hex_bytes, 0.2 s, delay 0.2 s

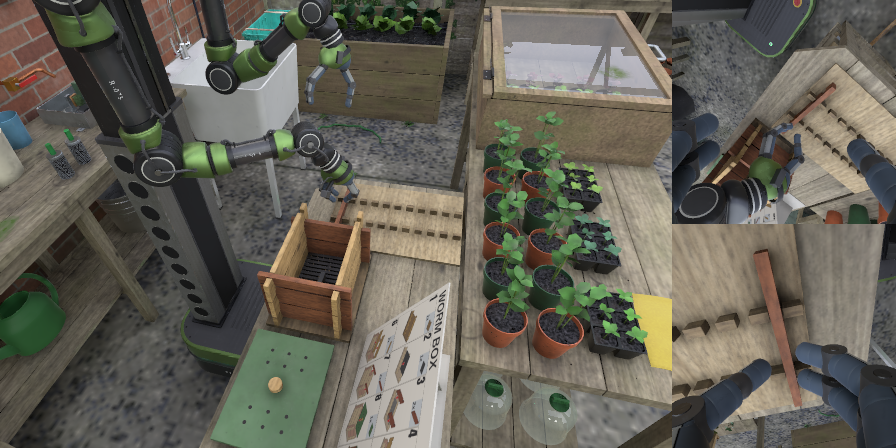R -22 769 869, 4 97 25, -93 -6 35, 19, tips 0 -19 145, 12 18 146, -12 18 146. L -43 561 1052, -18 92 -35, 92 28 27, 100, tips 0 59 146, 12 -58 147, -12 -58 147. Base. Camera 864, -3 71 70, 100 4 0

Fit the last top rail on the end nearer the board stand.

7F880480E8068097F7D9B800800800800800800800800800800800800800800800358800800800800800800800800800800800800
